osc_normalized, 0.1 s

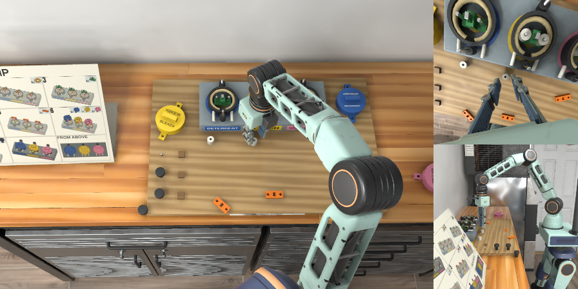R 505 64 77, 0 1 -100, 49 -87 0, 30. Base. Camera -56 188 1239, 42 -1 -91, -1 -100 1

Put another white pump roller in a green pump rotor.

[0.001, 0.000, -0.031, 0.000, 0.000, 0.000, 0.57, 0.000, 0.000, 0.000]
